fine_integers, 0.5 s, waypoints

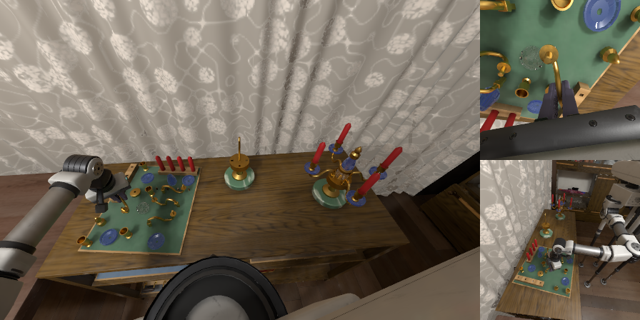R 701 297 875, 20 6 -98, -29 96 0, 8. Base. Camera 246 -23 1444, 66 -20 -73, -29 -96 0
70113,29694,87476,-4259,29002,518,836,0,0,0

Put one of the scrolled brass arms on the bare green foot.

69526,18980,93393,-2025,29684,440,44,7,1,0
